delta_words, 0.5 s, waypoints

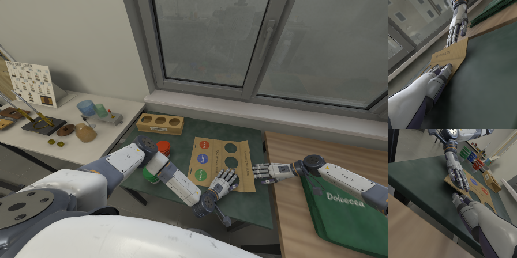R 395 691 262, -9 100 2, -98 -9 18, 27, tips 55 104 74, 27 143 97, 5 148 106, -18 145 97, -40 121 88. L 158 730 229, 22 95 23, -65 32 -69, 32, tips 55 -105 74, 27 -145 95, 4 -159 94, -18 -149 92, -40 -124 84. Base. Camera 1401, 0 74 68, 100 0 0

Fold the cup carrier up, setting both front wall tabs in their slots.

R left 14 up 31 away 4 tipnear 1 tipright 7 open 5t500500500i500502498m501508490r500500501l499502497 L left 4 down 13 near 2 tipnear 3 tipleft 3 close 15t502503502i500506506m501519519r501511513l500502502 B500500500
